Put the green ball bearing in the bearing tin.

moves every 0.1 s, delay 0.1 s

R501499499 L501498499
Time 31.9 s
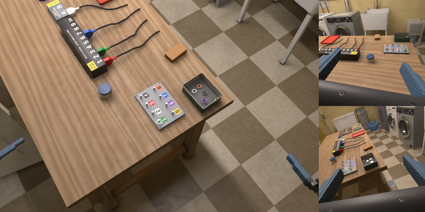C563 R597684309461523589592506538110e640768183 L391691330569519570563531429110e353771205

R498500500
R494501501 L501498498
R487503504499500499500
R479505508498499499500
R471507511497499498500
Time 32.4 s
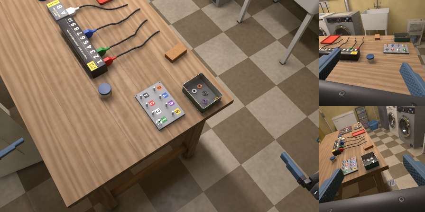C563 R592686311461525589592506539110e638768185 L392691330569519570563531429110e353771205

R465510514496499497500 L500498499
R460512516495498497500
R457514517494498497494e479499530
R456514517494497496500e478498531 L501498498
R456515518493497495481e479495531
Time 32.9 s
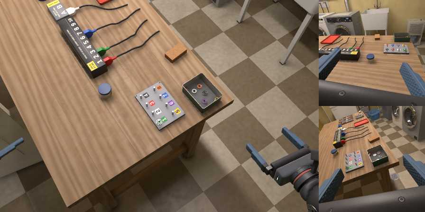C563 R571693320460535585591504541104e630767197 L391691331569519570563531429110e353771205

R455515518493497495500e478493532
R457515517493497495488
R457517517492497495500
R457516517492498495487
R458516517492498495500
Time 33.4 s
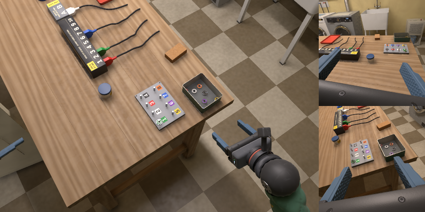C563 R546702331460550577589502546069e619764213 L391691330569519570563531429110e353771205

R458518516492497495487e472492528
R458519517492497495500e470493527
R458520518493497495488e470492526
R459521518493497496500
R460522518493498496493
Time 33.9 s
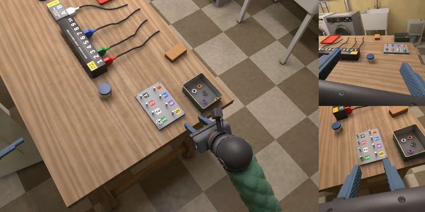C563 R523714342462564566587500550041e605759228 L391691330569519570563531429110e353771205

R462523517494498496500
R465524516495498497500
R471524514496499498500e473499511
R476524513497499498500e475501508
R482522510
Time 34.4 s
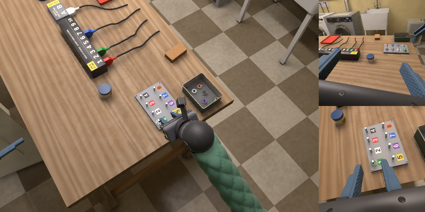C563 R504728351464573558585500553034e591756237 L391691330569519570563531429110e353771205

R488518507
R493514505500500500500
R497509503
R499503501 L501498499
hold
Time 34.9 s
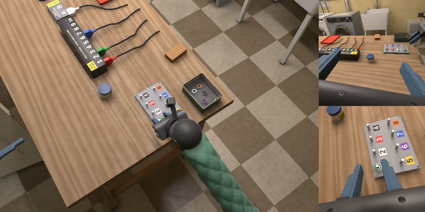C563 R498737355464574557585500553034e586757237 L391691330569519570563531429110e353771205

R500498499
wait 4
R502497498
hold
R501497498
hold
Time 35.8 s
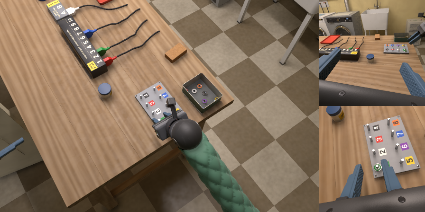C563 R499736355464574557585500553034e586758237 L392691330569519570563531429110e353771205

hold
R500501500
R500505502
R499512505
R498518507
R498520507
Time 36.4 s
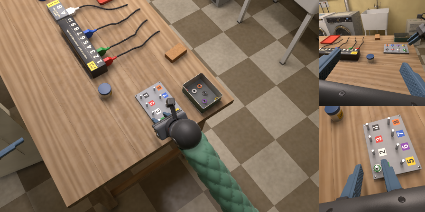C563 R498739356464574557585500553034e586758237 L391691330569519570563531429110e353771205

R498521506e492506497
R499519504e492507497
R500516502e494505497
R501512501e496503498
R501509500e496502499
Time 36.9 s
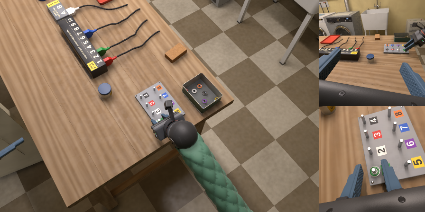C563 R497751360464574557585500553034e584761235 L391691331569519570563531429110e353771205

R501506499
R500503499
R500501499
hold
R501498499500500500466
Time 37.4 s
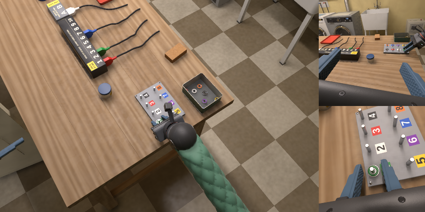C563 R497754360464574557585500553034e584763233 L391691330569519570563531429110e353771205

hold
hold
hold
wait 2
R500497499
R500495499
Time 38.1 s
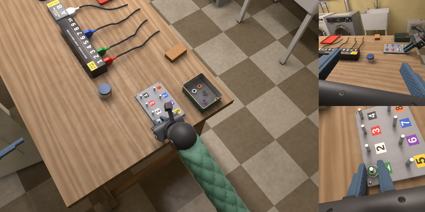C563 R497754360464574557585500553021e584763234 L392691330569519570563531429110e353770205

R500492498
R500490498
R500489499
R500486498
R501484498
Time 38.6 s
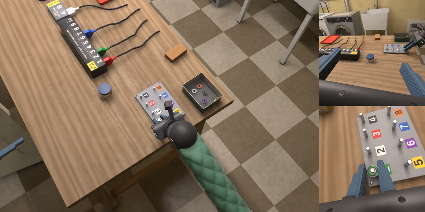C563 R497751360464574557585500553021e584761235 L392691331569519570563531429110e353771205

R500483499
R502479500
R505476502500499500500
R514476508500497500500e502486511
R524477515501495500500e507484511
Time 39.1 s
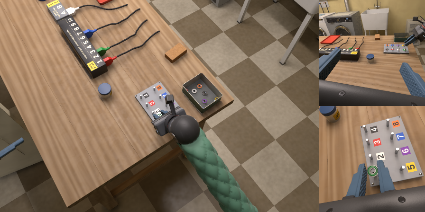C563 R498740361463574557584500554021e585757238 L391691330569519570563531429110e353771205

R533485520500494501500e512483510
R537491523500493501500e513483509
R535496522501494500500e511486507
R532498519501495500500e509487506
R524500514501496500500e504490506
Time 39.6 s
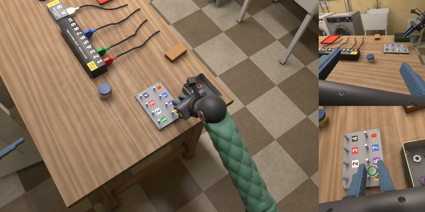C563 R516735373457574552577500563021e592749242 L392691331569519570563531429110e353771205

R520500512
R514500508500499500500
R509498504
R504498501
R502499499
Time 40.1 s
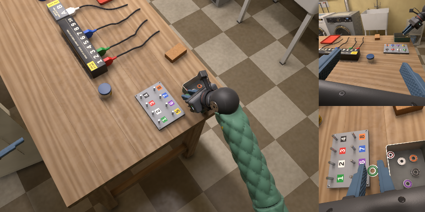C563 R524736378455573551575500566021e595745244 L392691331569519570563531429110e353771205

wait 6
R500498499
hold
hold
hold
R504499501
R509499504500499500500
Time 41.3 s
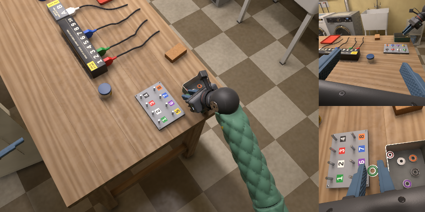C563 R524736378455573551575500566021e595745244 L391691330569519570563531429110e353771205

R516501508
R522504512500498500500
R524511513501498500500
R522517512501498501500
R515522508
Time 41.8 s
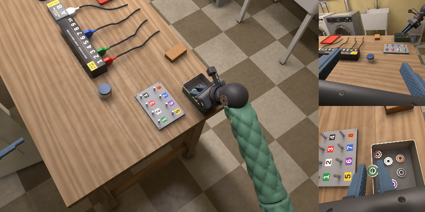C563 R532739384454573550573500568021e598743244 L392691331569519570563531429110e353771205

R508524504e492506499
R502522500e491508498
R500520499e492506499
R500516498e493504500
R501511498e494503501
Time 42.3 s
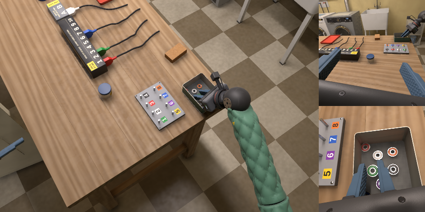C563 R536752386453573550573500569021e597747242 L391691330569519570563531429110e353771205

R501507499
R501505499
hold
hold
hold
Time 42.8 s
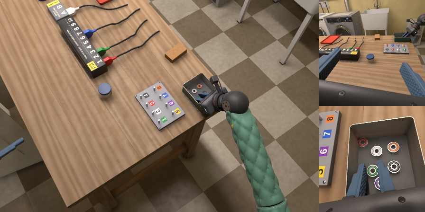C563 R537757386453573550573500569021e597748241 L392691330569519570563531429110e353771205

R500499499500499500510
R500499499500499500504
R500497499
R500493499
R501487499
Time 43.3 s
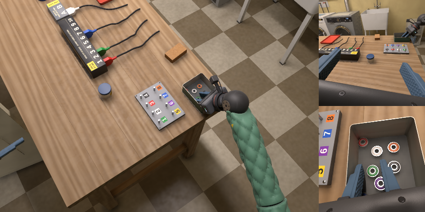C563 R536757386452573549572500569025e596748241 L392691331569519570563531429110e353771205

R501482498
R501475498
R501469499
R503463497e499486510
R507460492e502488507
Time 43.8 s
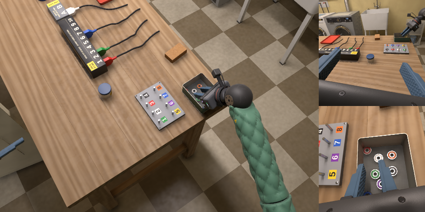C563 R537745386452573549572500569025e598744244 L392691330569519570563531429110e353771205

R512459487500500500537e508488504
R516462482e513490500
R518468481500500500540e513493499
R516475483500500500540
R512482487500500500540
